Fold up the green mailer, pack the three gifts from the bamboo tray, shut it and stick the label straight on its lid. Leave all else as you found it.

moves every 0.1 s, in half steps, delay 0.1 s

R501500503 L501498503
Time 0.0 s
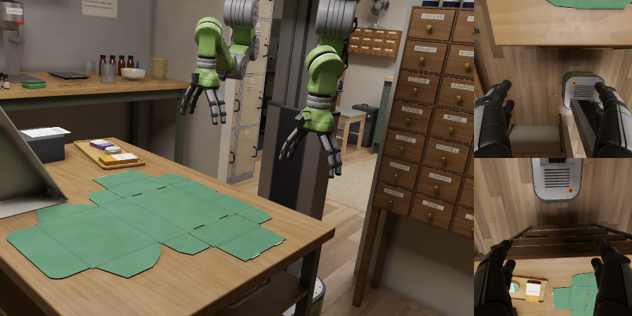C517 R479569582500600500574500433126t518426647i518574647m482574647r482426647e499534651 L555579511500600500426500567126t518574647i518426647m482426647r482574647e572537584

B500503500
B502510500
R502498501 B503521500
B505532501
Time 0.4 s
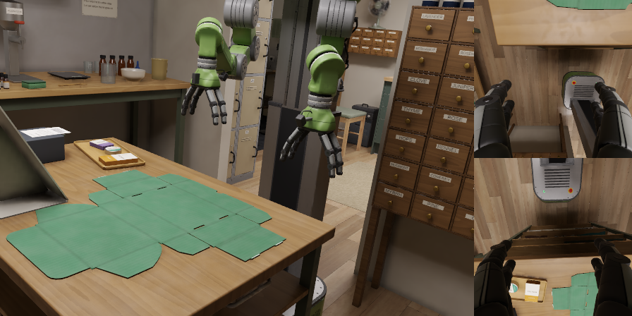C517 R480569581500600499574499433126t518426647i518574647m482574647r482426647e500534650 L556579510500600500426501567126t518574647i518426647m482426647r482574647e573537582

B506542501
B508550502
B508556501
B509559501
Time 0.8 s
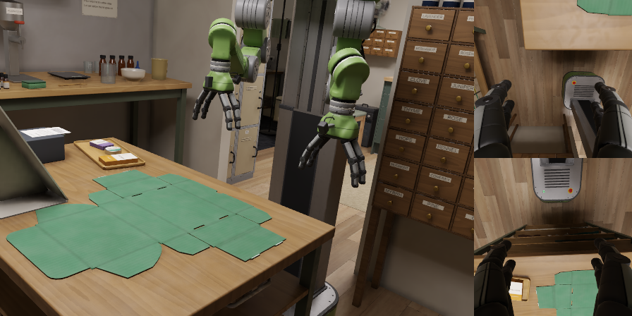C517 R492569565500600500574500433126t518426647i518574647m482574647r482426647e510534637 L568579496500600500426500567126t518574647i518426647m482426647r482574647e584537570

B509561501
B509561502
B509560502
B509555501
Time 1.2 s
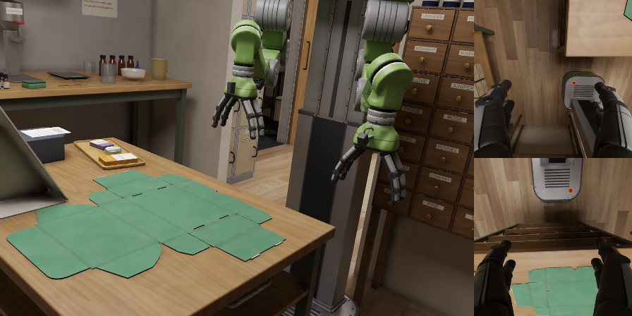C517 R509569545500600500574500433126t518426647i518574647m482574647r482426647e526534617 L585579476500600500426500567126t518574647i518426647m482426647r482574647e600537551

B508550501
B506542501
B505533501
L497496507 B503522501
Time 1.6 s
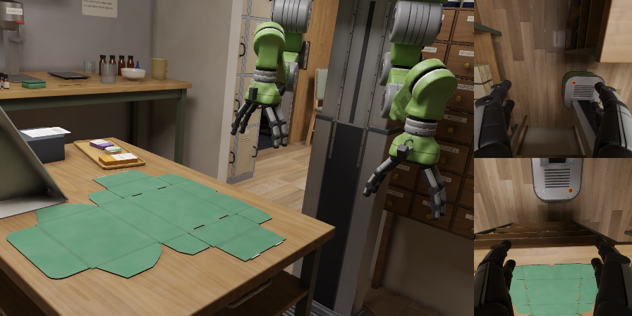C517 R522569529500600500575500434126t518426647i518574647m482574647r482426647e540534600 L598580460500600501425500567126t518574647i518426647m482426647r482574647e614537534

B502512500
hold
hold
hold
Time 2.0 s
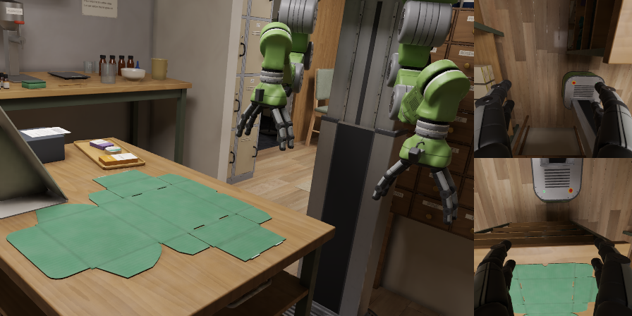C517 R525568526500600500575500434126t518426647i518574647m482574647r482426647e544534596 L601579457500600500425500567126t518574647i518426647m482426647r482574647e618537529

hold
hold
hold
hold
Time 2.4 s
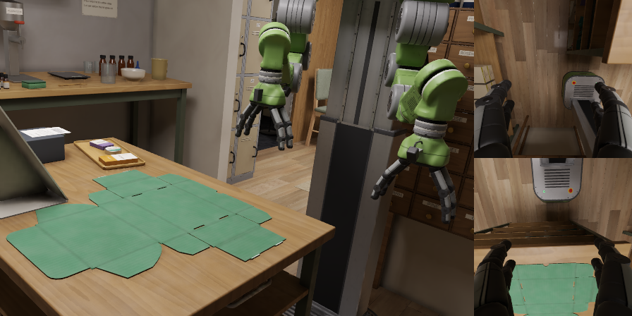C517 R524569526500600500575500434126t518426647i518574647m482574647r482426647e544534596 L601579457500600500425500567126t518574647i518426647m482426647r482574647e618537529

hold
hold
R443508518506496517500t500503500i500497500m500497500r500503500 L464494488498498506500t500497500i500504500m500504500r500496500
R388518532512490535500t500509500i500491500m500491500r500509500e497500501 L430492470497496514500t500491500i500509500m500509500r500491500e484502465
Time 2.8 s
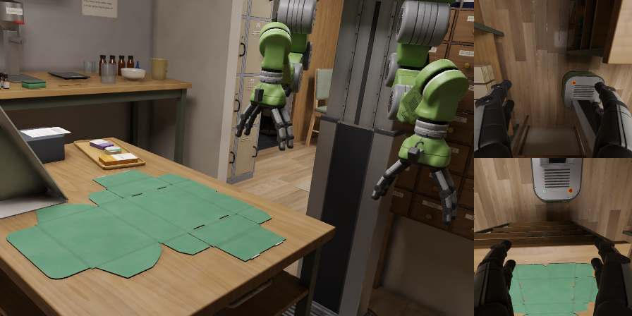C517 R524569526499600500575501434126t518426647i518574647m482574647r482426647e544534595 L600579457500600500425500566126t518574647i518426647m482426647r482574647e618537529

R357520539515486543500t500512500i500488500m500488500r500511500e497498503 L408492461497492518500t500488500i500512500m500512500r500488500e477502454
R350514541519486544500t500510500i500489500m500489500r500511500 L402490459497492518500t500490500i500511500m500511500r500489500e476500454
R346504546522484548500t500507500i500489500m500489500r500511500 L398488459498490521500t500493500i500511500m500511500r500489500
R344496551523482550500t500505500i500489500m500489500r500511500 L395486460500490522500t500494500i500511500m500511500r500489500
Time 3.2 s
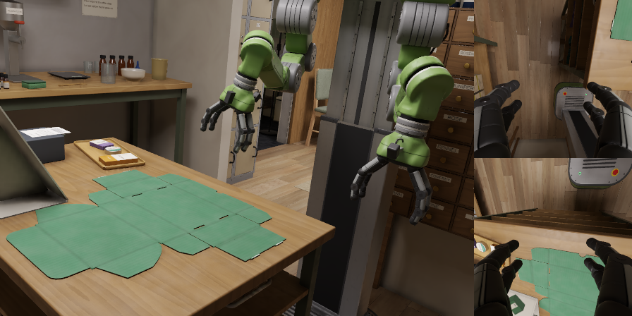C517 R494572534470595510576530443105t518439647i518560647m482560647r482440647e542534596 L581578448488599498423492563105t518561647i518440647m482440647r482560647e614537521

R346484555527480550500t500505500i500489500m500489500r500511500 L395484460500488522500t500495500i500511500m500511500r500489500
R348476555532480549500t500506500i500489500m500489500r500511500 L395482462502486522500t500494500i500511500m500511500r500489500
R355466556536478549500t500507500i500489500m500489500r500511500 L396482464504484523500t500493500i500511500m500511500r500489500
R361458556541478549500t500508500i500489500m500489500r500511500 L397482467504484521500t500492500i500511500m500511500r500489500
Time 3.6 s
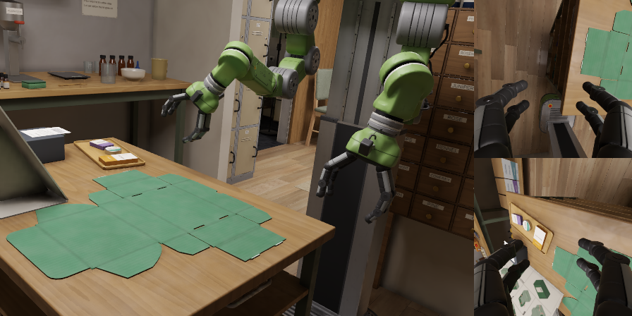C517 R461569545439577522567564463084t518447647i518546647m482546647r482453647e539539595 L559575440474597498419479555084t518553647i518454647m482454647r482546647e607534510

R371450554544476546500t500509500i500489500m500489500r500511500 L400480470505484519500t500491500i500512500m500512500r500488500
R381444549549474544500t500509500i500488500m500488500r500512500 L403480474508484518500t500491500i500512500m500512500r500488500
R396438540554472543500t500509500i500488500m500488500r500512500 L408478476508482518500t500491500i500512500m500512500r500488500
R409436532557470540500t500510500i500488500m500488500r500512500 L414480478509482516500t500491500i500511500m500511500r500489500
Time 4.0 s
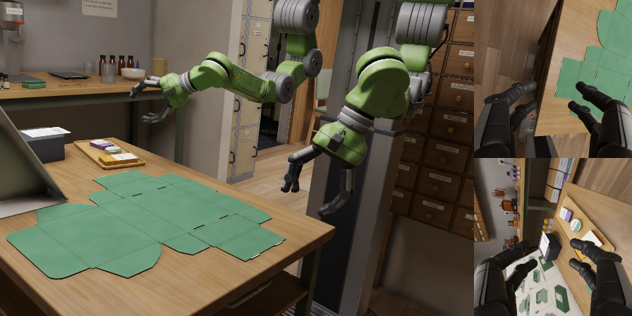C517 R434558555416546529548588498059t518458647i518533647m482533647r482467647e536543595 L538572433463593500417466544059t518542647i518467647m482467647r482533647e599529501

R423436521560468537500t500512499i500494499m500494499r500506499 L421480483509482515500t500488500i500506500m500506500r500494500
R432436507561468535500t500512499i500495499m500495499r500505499 L427480488509482515500t500488500i500504500m500504500r500496500
R446438489564466534500t500502499 L431480489510484513500t500494499i500502499m500502499r500498499
R457442474566464533500t500505499i500488497m500488497r500512497 L437482492511484511500t500494498i500512497m500512497r500488497
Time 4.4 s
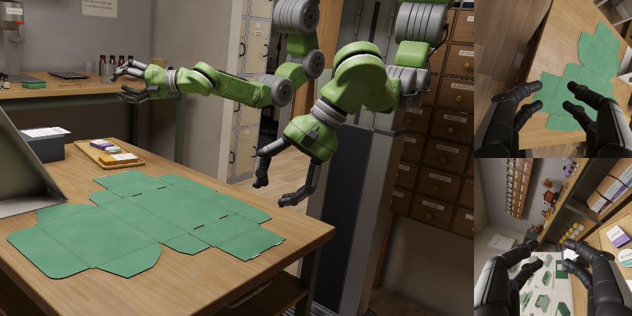C517 R418544558403512521521588544036t518472646i518524646m482524646r482476646e535546597 L522568430454589501416456531037t518528647i518476647m482476647r482524647e592524494

R470450456569462532500t500502500i500499500m500499500r500501500 L441482496511484511500t500497500i500501500m500501500r500499500
R482458443570462530500t500504501i500502501m500502501 L447484498511484511500t500496499i500505499m500505499r500495499
R496468429570460530500t500503501 L449480499511482511500t500488497i500513495m500513495r500487495
R508478417570458530500t500504499i500495499m500495499r500505499 L449478499511480511500t500499501i500496501m500496501r500504501
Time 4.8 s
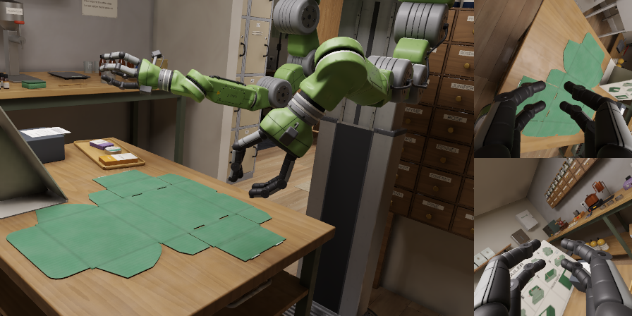C517 R412534547401487495488557581031t518474647i518521646m482521646r482479646e535547598 L509564428448585503416448518026t518523646i518482645m482482645r482518645e586519490

R521490409570456530500t500502500i500501500m500501500r500499500 L451480500510482513500
R533498403571454528500 L456480497508484512500t500505502i500490503m500490503r500510503
R547512400571454528500 L462484498505488509500
R556518398568454529500 L468486500501492507500
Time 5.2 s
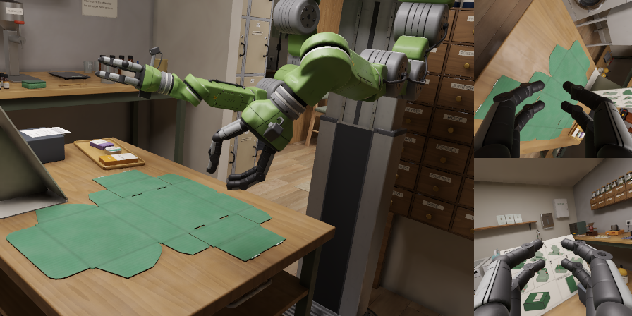C517 R417533527412480457455508589029t518477647i518522646m482522646r482478646e535549599 L499560427441581502419441504029t518523647i518478646m482478646r482522646e582516489

R559524403565452531500r500499501 L474488500
R556526408566452533500e483502489 L480492501499498504500e487502495
R551526415565454537500e473492482 L488494502e491504496
R546526424562454538500 L497498503e496506499
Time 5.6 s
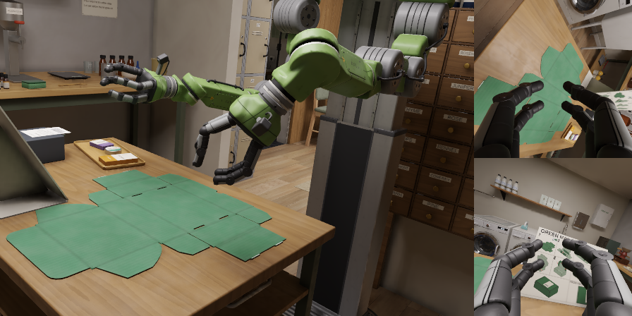C517 R429538507434490425435458563030t518477647i518523646m482523646r482477647e533551598 L493559427439579501421439501030t518523647i518477647m482477647r482523647e579514488

R538534444557458534500
R528536462551464529500
R525538471548468526500
R523540475549468524500
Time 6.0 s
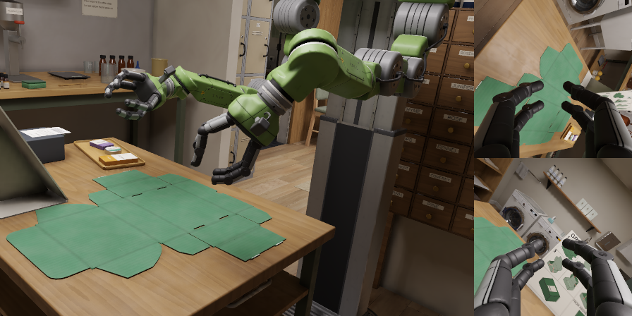C517 R436546495457510410437426523030t518477647i518523646m482523646r482477647e528549595 L493558427439579501421439501030t518523647i518477647m482477647r482523647e579515488

R518542488547470523500
R510544497547470521500
R505548504547470521500
R501546507548470519500
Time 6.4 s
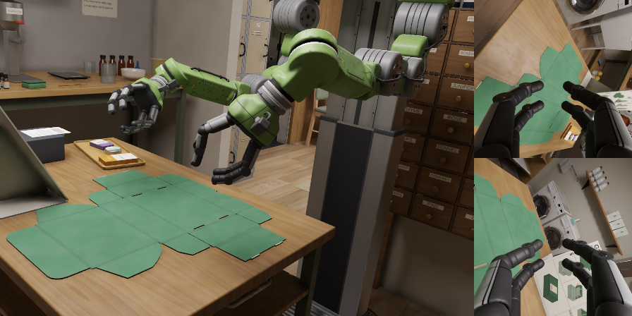C517 R439556492472534410449415483030t518477647i518523646m482523646r482477647e522546591 L493558427438579501421438502030t518523647i518477647m482477647r482523647e579515488

R491550518556466521500
R474546528564464524500
R456526530559468519500
R444504521546474514500
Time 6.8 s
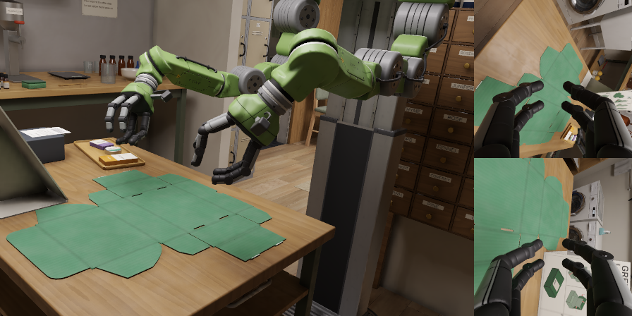C517 R436567497485565425472425440030t518477647i518523646m482523646r482477647e512540586 L493558427438579501421438502030t518523647i518477647m482477647r482523647e579515488

R437480507531482508500
R433466495521488506500
R433454484511494504500 L503498503
R437452479
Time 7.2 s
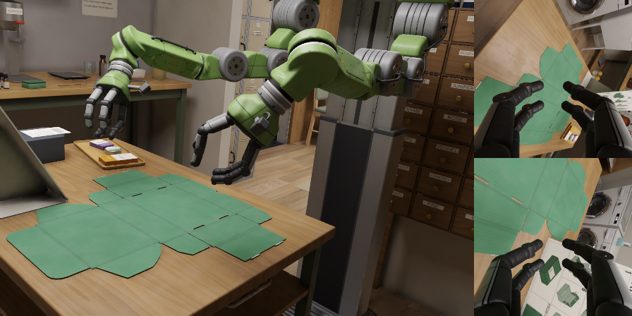C517 R422564497489578438485437423030t518477647i518523646m482523646r482477647e497526577 L493559427439579501421439502030t518523647i518477647m482477647r482523647e579515488

R461464484
hold
hold
hold
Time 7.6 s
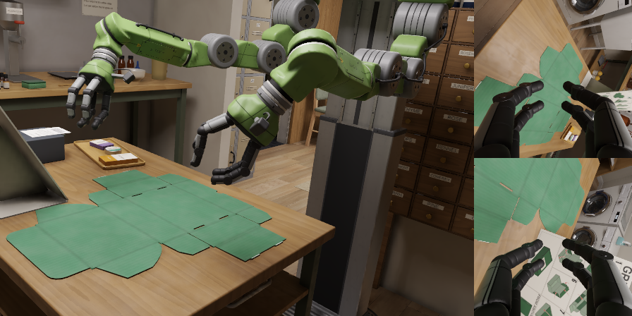C517 R415559495489579439485438423030t518477647i518523646m482523646r482477647e488517573 L493559427439579501421439502030t518523647i518477647m482477647r482523647e579516488

hold
R502498501502500501500
L504498501
hold
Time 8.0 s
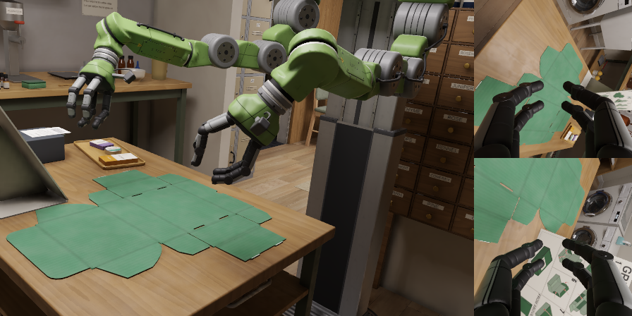C517 R415559495489579440485439423030t518477647i518523646m482523646r482477647e489517573 L493558427439579501421439502030t518523647i518477647m482477647r482523647e579516488

L506498502
hold
hold
hold
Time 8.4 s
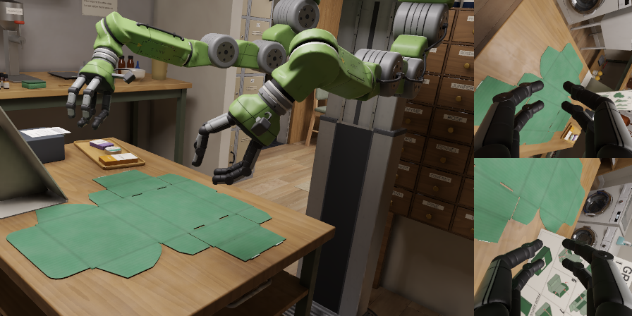C517 R415559495489579440485439422030t518477647i518523646m482523646r482477647e488517573 L493558427438579501421438501030t518523647i518477647m482477647r482523647e579516488

R504502501 L501502503
R504514501e498514499 L501514503e497512497
R503530503e496532499 L503532503e495530496
R503546503e496548499 L504548501e497548497
R502554501e496552499 L502554501e495552496
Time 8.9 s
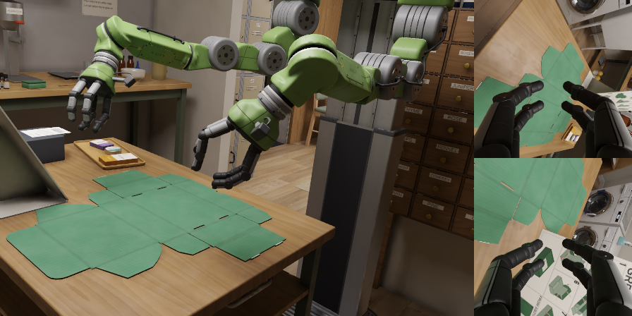C517 R415562495489579440485439422030t518477647i518523646m482523646r482477647e489520573 L493562427439579501421439502030t518523647i518477647m482477647r482523647e579519488

R502560501e499554497 L502558501e497552497
R502554501e499550497 L502552501e497548497
R504548501e498546499 L503548503e497546497
R504540501e497542497 L503540503e497542497
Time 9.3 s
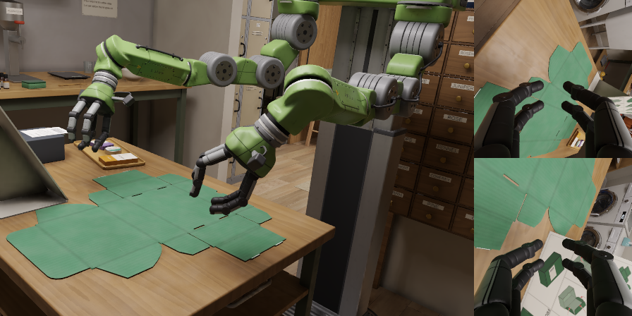C517 R415574495489579440485439422030t518477647i518523646m482523646r482477647e489532573 L493574427439579501421439501030t518523647i518477647m482477647r482523647e579530488

R504526501e497534497 L503528503e495536496
hold
hold
L504496501500500500500
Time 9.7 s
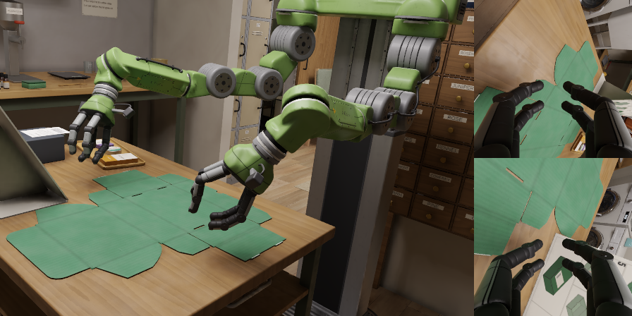C517 R415581495488579440485439422030t518477647i518523646m482523646r482477647e489539573 L493580427439579501421439501030t518523647i518477647m482477647r482523647e579538488

hold
hold
R508538501 L506538502500492500500
R513574499 L507574503500486500500
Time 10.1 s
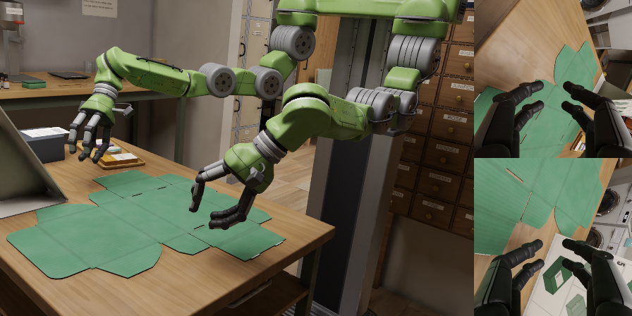C517 R415580495488579440485439422030t518477647i518523646m482523646r482477647e488538573 L493580427439579501421439501030t518523647i518477647m482477647r482523647e579537488

R515584500 L509584506500486500500
R512560498497500501500 L505562504500490500500
R510542502 L504544506
R510526502 L503528508
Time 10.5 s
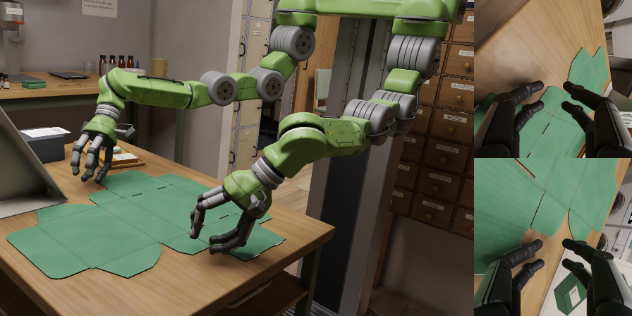C517 R417595494489579439485438423030t518477647i518523646m482523646r482477647e490545573 L494594428439579496421439494030t518523647i518477647m482477647r482523647e581545491

R516514504 L504512512
R520508504 L503506519
R516506502r500498500
Rt500496501 Lm500496501
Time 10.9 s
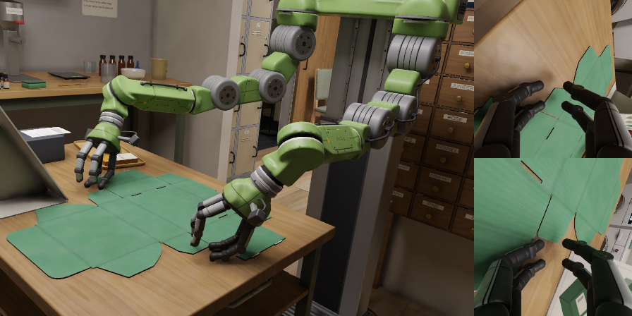C517 R419598495488578439485438423027t518480646i518523646m482523646r482479646e493548574 L494598430439579495421439494029t518523647i518478646m482480646r482523647e581547493

Rr500497500
Lm500496501
Rt501495502r500496501 L501506503m500495501 B499501500
B493506501
Rt501494502r500496501 B481516502
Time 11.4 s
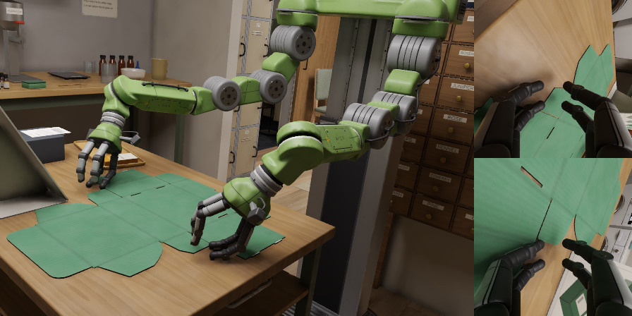C517 R420598495488578439486438423027t518479646i518523646m482523646r482479646e493549574 L494598430439579495421439494029t518523647i518478646m482479646r482523647e581547493

Lm500494501 B469526502
Rt501492502r500494502 Li500498501m500492502 B462532503
Rt501491502r500493502 B462533503
Rt501491502r500494502 Lm500492502 B469527503
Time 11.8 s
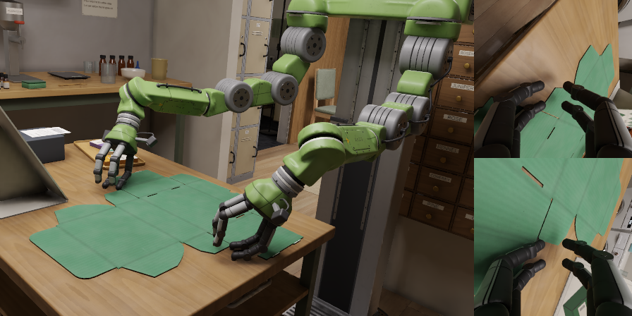C517 R433598496489578439486438423027t518480646i518523646m482523646r482479646e507549576 L508598432440580495421439494029t518523647i518478646m482480646r482523647e596547495

Lm500493501 B481517501
Rr500501500 L487508501500500500500
Rt500497501r500503499 Lm500495500
Rt500497501r500503499
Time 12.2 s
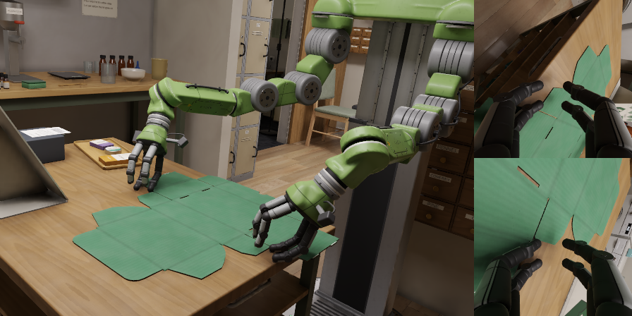C517 R449597496488578439487438423032t519475647i518523646m482523646r482474648e519548576 L524597433438579495422438493030t518523647i518477647m482476647r482523647e608547496

hold
Rt499493502 Li500499500
Lm500495502
Rt499492502
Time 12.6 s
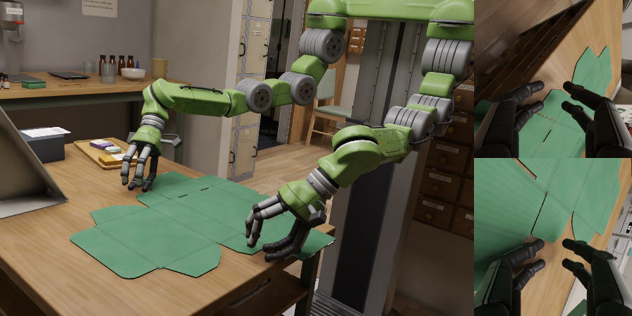C517 R446598496489578439486438423027t519479646i518523646m482523646r482479646e518548576 L521598433439579495421439493029t518523647i518478647m482477646r482523647e607547497

Rt500491502 Li500498500
Rr500497500
Rt500491503r500497501 Li500497500
R504498501t500491503 L506498502m500493502
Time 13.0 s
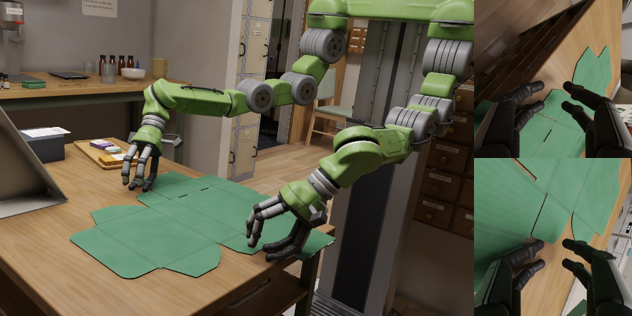C517 R446598496489578439486438423028t518479646i518523646m482523646r482478646e518548577 L521598433439579495422438493029t518523647i518478646m482478646r482523647e608548497

R517500500500496500500r500497501 L527500513500502500500
R535502499502492501500t500491502r500499500 L554502526500506500500
R549506490502490501500r500501500 L575504532500508500500i500501500
R554506479503488499500t501492501 L581504528500508500500m500494501
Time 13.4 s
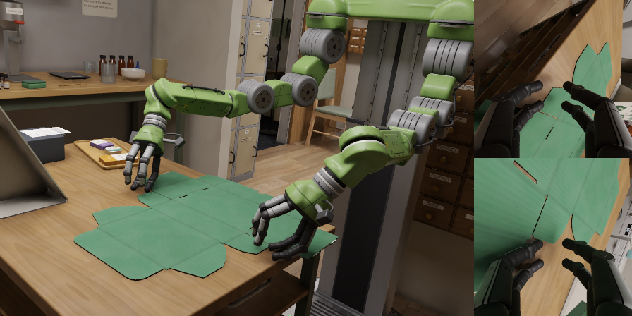C517 R449597496490578439488438423030t518477647i518523646m482523646r482476647e520549577 L525597435439579495421438495031t518523647i518476646m482477647r482523647e611550500

R556506469501486498500 L586504526500510500500
R559506461500484500500 L591504526502512501500
R564506459500484500500 L597504528503512499500
R568506459500484500500 L599502531501512498500
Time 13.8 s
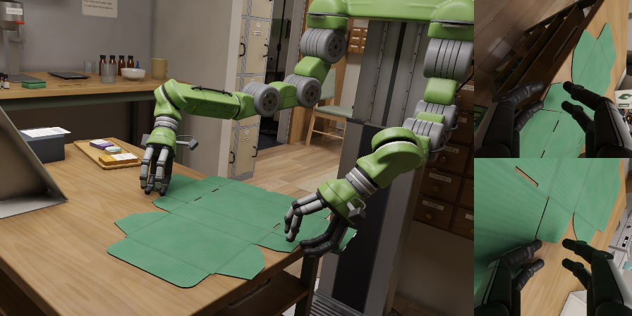C517 R459597490496579438495438422031t518476647i518523646m482523646r482477647e524551575 L543597441438578499422438500030t518523647i518477646m482477647r482523647e622556507

R570506459500484500500t501494501 L599498533500512500500m500501499
R572506460500484500500 L598498535500512500500m500504499
R572506460501484498500t501495501 L592498535502512501500m500504499e540512534
R570506461501484498500t500495502 L585500534503512499500m500503499e535512531
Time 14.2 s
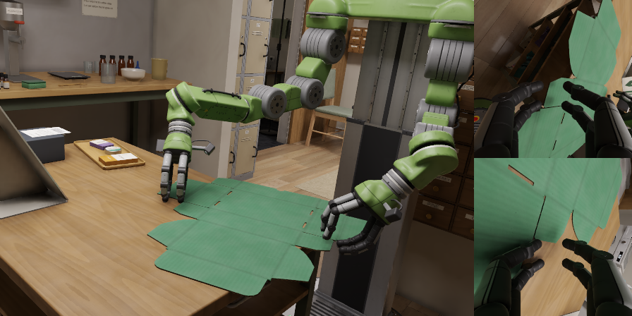C517 R472597482502579439504438421031t519475646i518523646m482523646r482477647e528552572 L562598447438579503422438506030t518523647i518477646m482474647r482523647e633559515

R564506465498486499500t500495502 L575500532501510498500
R558506469498488499500t500496502 L566498529501508498500m500501500
R551506475500490500500 L556498527500508500500
R542502480500492500500 L548498519502508501500
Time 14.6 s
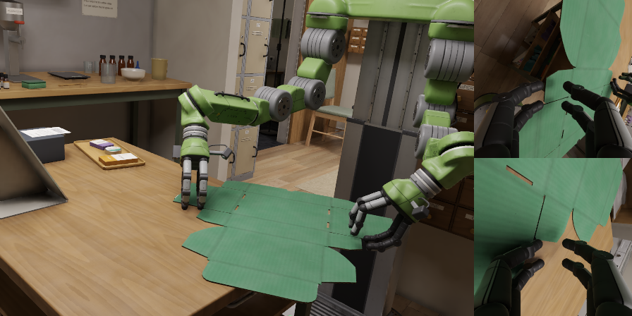C517 R485597475509579439512438422030t518477647i518523646m482523646r482477647e532552569 L578598454439579507422438510030t518523647i518477646m482477646r482523647e639561522

R524490484500494500500 L540500497504506506500
R503476486 L534500475505506515500
R489464489 L524506467507510525500
R487460490t500503499 L517512468510514534500
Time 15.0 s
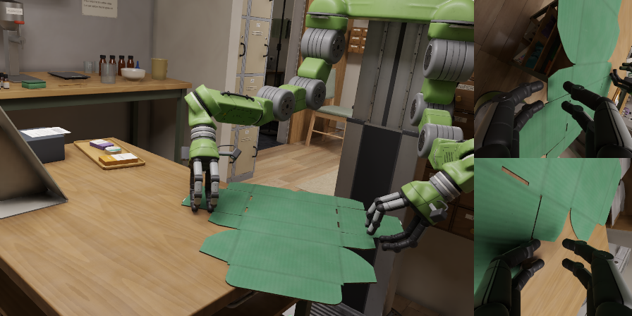C517 R490595471511579440515439422034t519472648i518523646m482523646r482477647e533551567 L586598454435575512426434513030t518523647i518477646m482477647r482523647e642560522

R491472494t500505498 L513514473512516539500
L512516475511516541500
R501496503 L512516475511516541500
L510516474512514539500
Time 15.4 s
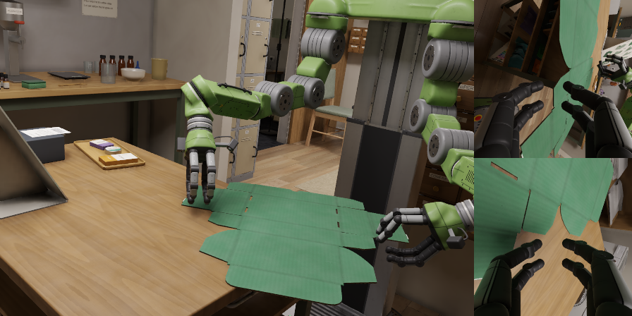C517 R488590469511579440515439422030t519476647i518523646m482523646r482477647e532547565 L589600448420554525447416514030t518523647i518477646m482477647r482523647e644560509

L508516475512514539500
L507516477510514539500
L506508485507510526500
Re497496497 Le502508475
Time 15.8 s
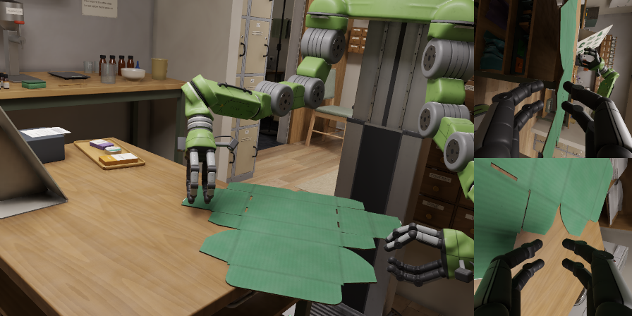C517 R488590469511579440515439423030t519477646i518523646m482523646r482477647e532547565 L590603443412527538475404510030t518523647i518477646m482477647r482523647e646557490

L501498503
hold
hold
hold
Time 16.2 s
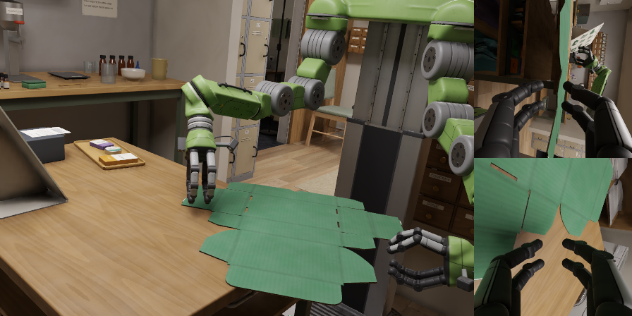C517 R488590469511579440515439423030t519477646i518523646m482523646r482477647e532547565 L591604442411522540480403509030t518523647i518477646m482477647r482523647e647558487

hold
L497498503
R500498504
hold
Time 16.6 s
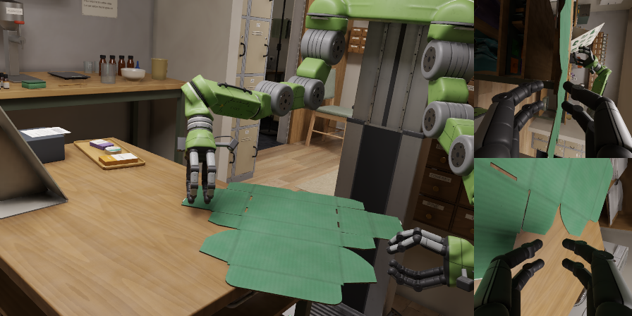C517 R488590469511579440515439422030t519477646i518523646m482523646r482477647e532547565 L591604442411522540479403509030t518523647i518477646m482477647r482523647e647558487

hold
hold
L467498513500502500500t500499500m500502500r500499500
L436498526t500495499i500506499m500508498r500493498
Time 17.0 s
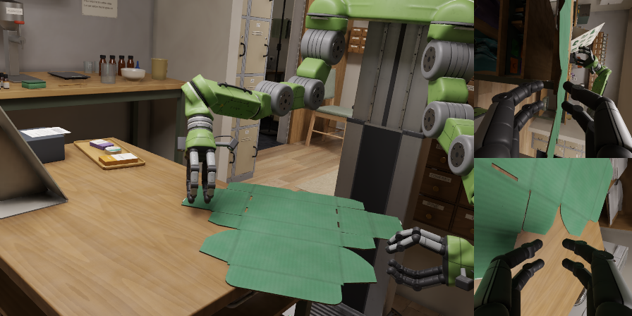C517 R488590469511579440515439423030t519477646i518523646m482523646r482477647e532547565 L590604442411522540479403509030t518523647i518477646m482477647r482523647e647558488

L421498535t500498500i500501500m500502500r500498500
L422498538t500496499i500505499m500505499r500495499
L424496538t500490497i500513496m500513496r500487496
L431498537t500497501i500503501m500502501r500498501
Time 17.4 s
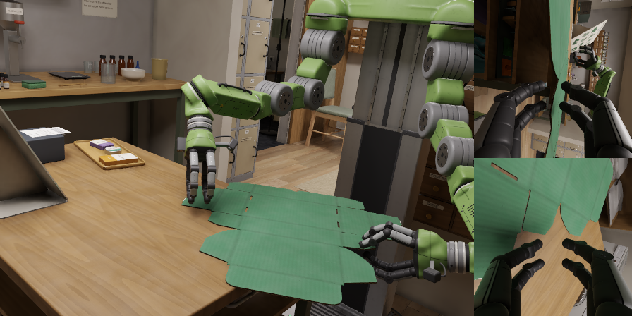C517 R488590469511579440515439423030t519477646i518523646m482523646r482477647e532547565 L576604447412523541479403509024t518520646i518480646m482481646r482519646e640561493

L448498528t500499500i500502500m500502500r500498500
L467500519t500494498i500508497m500509497r500491497
L485498509t500501500i500498501m500497501r500503501
hold
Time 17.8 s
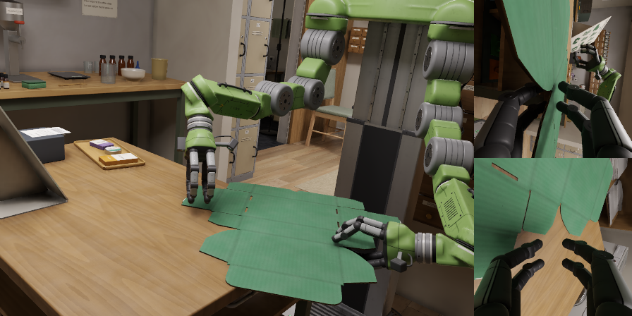C517 R488590469511579440515439423030t519477646i518523646m482523646r482477647e532547565 L564604453412523541479403509010t518514645i518488644m482489645r482511644e636563498

Lt500505502m500492503r500508503
Lt500499501i500500501m500499501r500501501
Lt500498500i500504499m500505499r500496499
Lt500490496i500515494m500516494r500484494
